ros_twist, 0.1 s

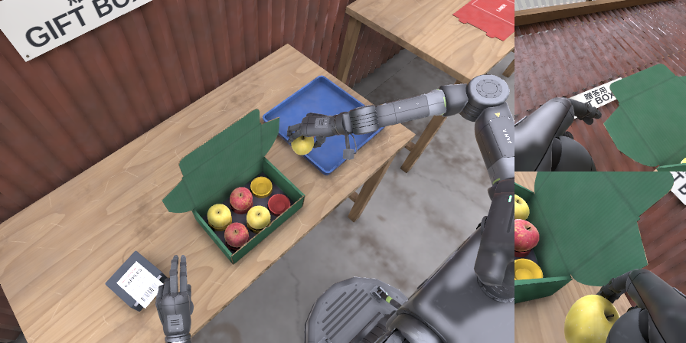R 592 -86 958, 31 4 -95, 74 62 27, 66, tips 15 6 125, 21 87 128, 6 86 125, -10 42 57, -22 42 51. L 480 439 970, 78 -51 -37, -31 21 -93, 96, tips 15 12 123, 24 -105 124, 6 -106 125, -10 -40 67, -21 -39 60. Camera 177 418 1855, 41 -31 -86, -64 -77 -2

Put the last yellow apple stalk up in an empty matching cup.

right_twist: {linear: {x: -0.004, y: 0.210, z: 0.002}, angular: {x: -0.02, y: 0.02, z: 0.17}}
right_gripper: {position: 0.052}
right_thumb: {thumb_x: 0.000, thumb_y: 0.000, thumb_z: 0.000}
right_index: {index_x: 0.000, index_y: 0.000, index_z: 0.000}
right_middle: {middle_x: 0.000, middle_y: 0.000, middle_z: 0.000}
right_ring: {ring_x: 0.000, ring_y: 0.000, ring_z: 0.000}
right_little: {little_x: 0.000, little_y: 0.000, little_z: 0.000}
left_twist: {linear: {x: -0.004, y: 0.001, z: 0.004}, angular: {x: 0.00, y: 0.00, z: 0.00}}
left_gripper: {position: 0.096}
left_thumb: {thumb_x: 0.000, thumb_y: 0.000, thumb_z: 0.000}
left_index: {index_x: 0.000, index_y: 0.000, index_z: 0.000}
left_middle: {middle_x: 0.000, middle_y: 0.000, middle_z: 0.000}
left_ring: {ring_x: 0.000, ring_y: 0.000, ring_z: 0.000}
left_little: {little_x: 0.000, little_y: 0.000, little_z: 0.000}
